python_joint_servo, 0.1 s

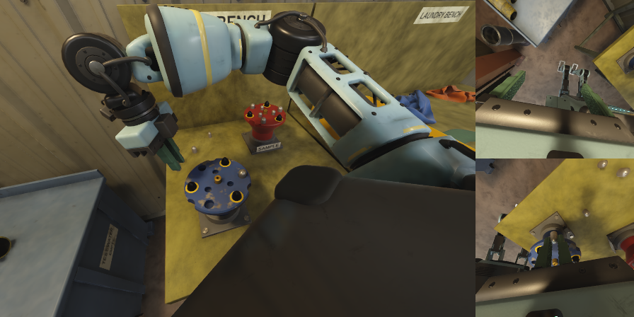R joints 141 29 -97 99 -67 101 -148, 468 -144 168, -18 -15 -97, 60 -80 1, 13. L joints 36 133 36 113 -33 100 -138, 315 296 384, 0 0 -100, 0 -100 0, 110. Torso joints 337. Base. Head -47 46. Camera 192 -58 438, 48 -51 -72, -73 -68 0
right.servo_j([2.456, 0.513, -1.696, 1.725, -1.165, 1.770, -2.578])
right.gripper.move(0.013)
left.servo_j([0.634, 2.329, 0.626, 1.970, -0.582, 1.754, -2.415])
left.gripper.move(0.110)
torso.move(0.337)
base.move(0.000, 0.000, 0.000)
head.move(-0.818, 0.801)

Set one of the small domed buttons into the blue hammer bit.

right.servo_j([2.517, 0.612, -1.666, 1.888, -1.091, 1.794, -2.500])
right.gripper.move(0.000)
left.servo_j([0.633, 2.329, 0.625, 1.972, -0.583, 1.752, -2.414])
